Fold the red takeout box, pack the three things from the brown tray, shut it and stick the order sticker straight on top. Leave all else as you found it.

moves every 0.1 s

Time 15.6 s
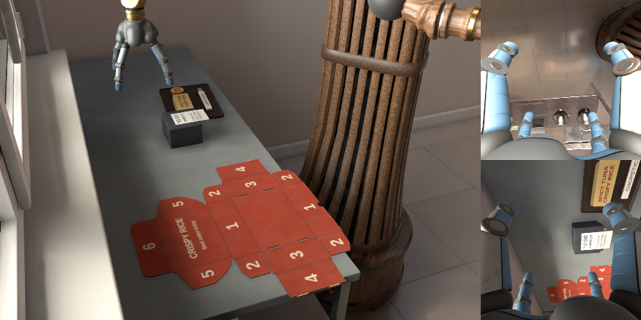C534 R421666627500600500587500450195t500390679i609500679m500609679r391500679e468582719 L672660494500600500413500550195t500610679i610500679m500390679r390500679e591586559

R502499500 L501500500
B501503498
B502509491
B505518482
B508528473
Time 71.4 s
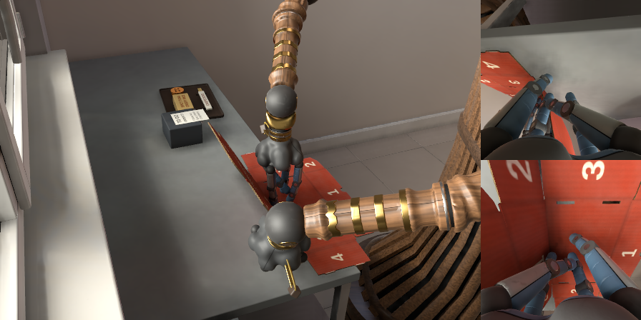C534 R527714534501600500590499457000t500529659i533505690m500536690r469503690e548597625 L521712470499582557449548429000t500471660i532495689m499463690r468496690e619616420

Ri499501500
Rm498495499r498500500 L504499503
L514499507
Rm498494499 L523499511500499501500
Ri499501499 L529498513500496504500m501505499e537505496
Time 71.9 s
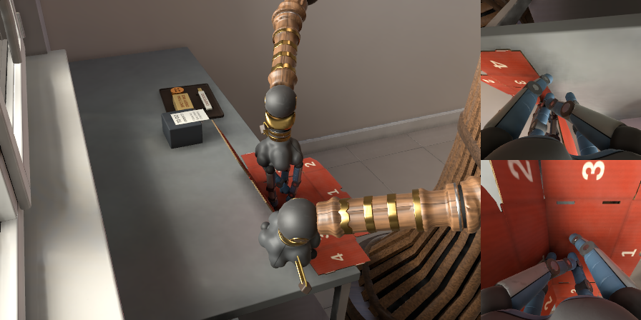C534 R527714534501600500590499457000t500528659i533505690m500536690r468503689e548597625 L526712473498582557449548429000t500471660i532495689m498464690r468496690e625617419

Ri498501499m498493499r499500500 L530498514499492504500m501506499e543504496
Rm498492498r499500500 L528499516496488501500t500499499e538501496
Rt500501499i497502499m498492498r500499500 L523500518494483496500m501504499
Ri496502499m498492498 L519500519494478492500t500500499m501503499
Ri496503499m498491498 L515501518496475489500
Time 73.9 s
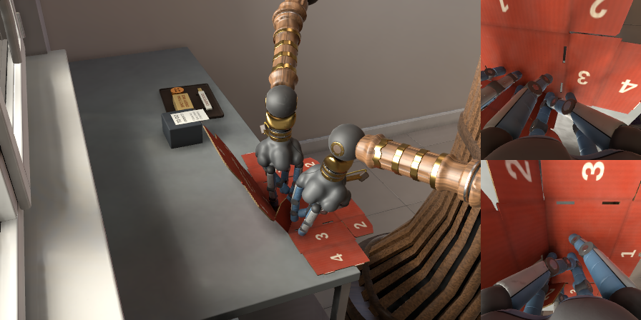C534 R527714534501600500590499457000t500527660i532505690m499535690r469504689e548597625 L545713502480596520591526467000t500475663i532495689m499466690r468496690e638626424

Rm501498500
Rt500500499m500495499r494495502
Rt500500499r489495502 L500500500500502500500
Rr491496502 L501500497500508501500m500499501
Ri498502499m501495499r490496502 L502500492500514502500
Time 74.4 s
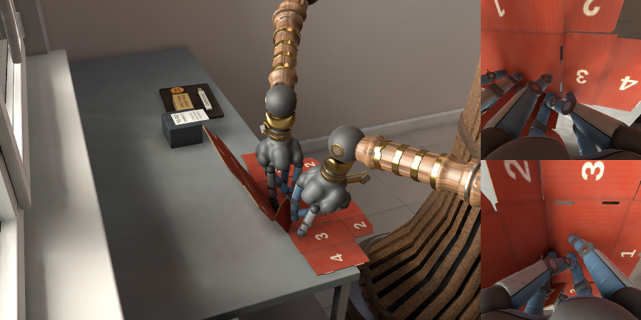C534 R527714534501600499590499457000t500526660i530505689m498534690r469503690e548597625 L545713501481596522588527460000t500474662i532495689m499466690r468496690e638624422

Rm501494499r489496502 L502500488500521503500m501501500
Ri499503500m501494498r491496501 L502500487501526504500m500504499
Rr490497501 L503500486501528504500t500498499m501505499
Rt500501499i500502500r491497501 L502500484501528505500m501505500
Rm500497499 L501498481501527508500m500503500
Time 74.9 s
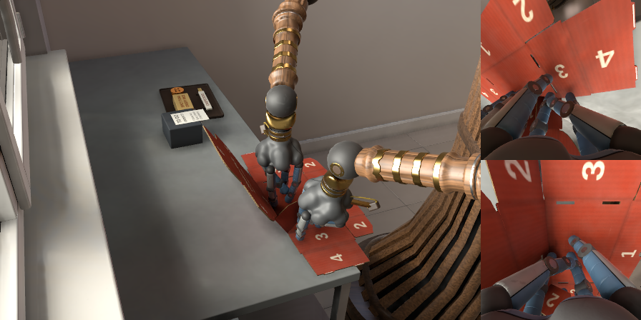C534 R527714534501600500590499457000t500526660i529507689m499532689r468504689e548597625 L546713493486594531555534423000t500475663i532495689m499465691r468496690e631607412

Rm500499499r493496501 L500497479501526509500t500496497m500502499
Ri502500500m500500499r494496501 L500497479501526509500t500497497
Ri503500500r493496502 L499497479501524509500t500498498m500502499e498479492
Rr491496502 L499498483501519508500m500502499e506493497
Ri503499501m500501500r492496502 L500499489501513506500t500498497m500501499e506499499
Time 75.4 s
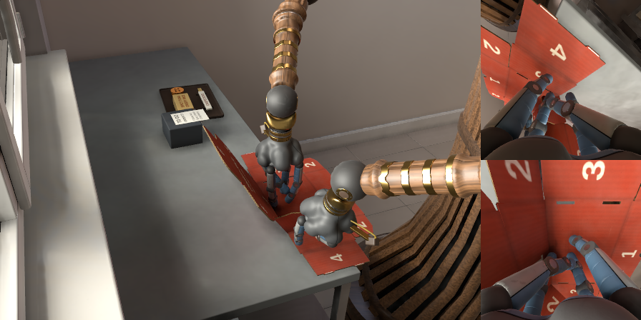C534 R527714534500600500590500457000t500527659i530507689m499533688r469504689e548597625 L546712483486591540512541410000t500474662i532495689m499465690r468496690e631595407

Ri501499500r493496502 L500499496500507503500t500498498e500500500
Rt500501500i501499501 Lt500500499m500501499
Ri502499501m500499500 Lt500497498m500505499
hold
Ri504498501 Lm500504500
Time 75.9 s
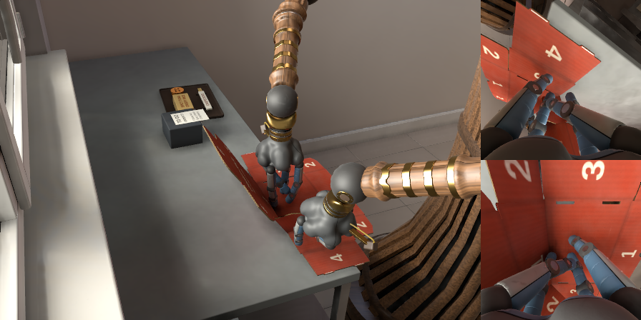C534 R527714534500600500590500457000t500528660i530506689m499534689r469503689e548597625 L545712482486591540508541409000t500472661i532495689m499466689r468496690e631594407

R500509504i505498501 L500499502m500505499 B500500501
R499509506500501500500m500498500r492497502 L498499504m500502500 B500500503
R498509508500502501500t500501499i506498501 L496499505500501500500t500498498 B499499506
R498509510501502501500 L494500506500502500500 B499499508
R498509512501502500500i506497502 L493500508500502500500m500501499 B499499510
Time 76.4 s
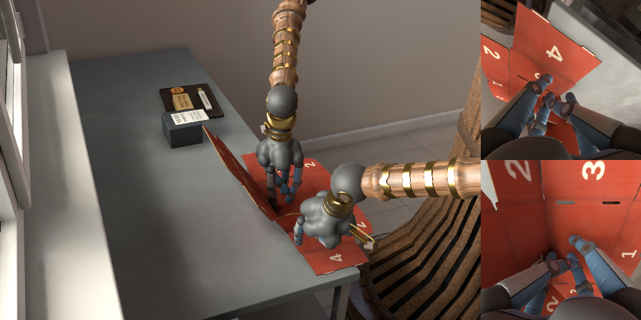C534 R527714534500600499590500457000t500528660i530506689m499534689r469503690e547597625 L545712482486591540508541409000t500472661i532495689m499465690r468496690e632595407

R496509513500503500500i504497502m500497500r491497502 L492499510500502500500 B498499511
R495509515501503500500i506497502e501503505 L490499511500503500500 B498498513
R495510516501503501500r490497502e501502506 L489499512500503500500m500502500 B498498515
R495510518501504500500i501497500m500496500r489498502e501503509 L488500513500503500500 B498498517
R494509520501504500500t500501499i508498501m500496500 L487500515500504500500t500498498 B497498518
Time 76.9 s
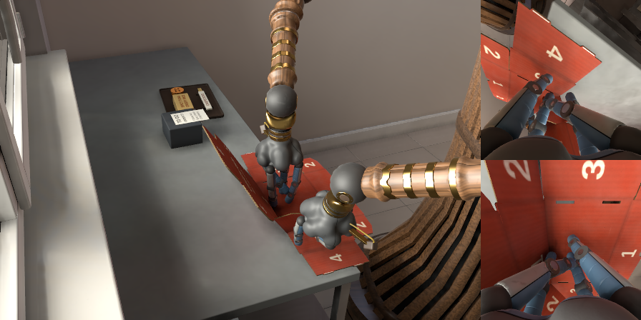C534 R526714534501600499590499457000t500527660i528504689m499533690r469502690e544596626 L545712482486591540508541409000t500472660i532495689m499464690r468496690e633597408

R494509521501504501500t500501500i504499500m500497500 L486499516500504500500 B497498519
R493510521502505501500t500501499i500501499r489499502 L485499516500504501500 B497497520
R493510521502505501500t500499500i499502499m501498499 L484499516500504501500 B498497521
R493510523502505501500t500499500i507502501 L484499517500504500500 B497497522
R493509524502505501500t500501499i510501502r490499501e500501510 L483500518499504500500 B497498523
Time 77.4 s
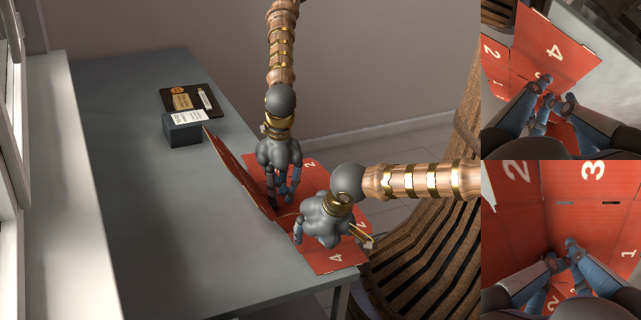C534 R526714534501600498590498456000t500526661i521505687m499534690r468503690e541596627 L545711482486591540508541409000t500472660i532495689m499464690r468496690e636599410

R493509524502505501500m501497499r491499501 L483500519500505500500 B497497524
R492509523503505501500t500501499m501496499r489499501 L483499518500505500500 B497497523
R492509524503504501500m500496499r492500501 L483499518500504500500 B497497523
R492509525502504501500 L483499519500504501500e474502508 B497498523
R492509524502505501500m500495499r494501501 L483500518500505501500 B497497523
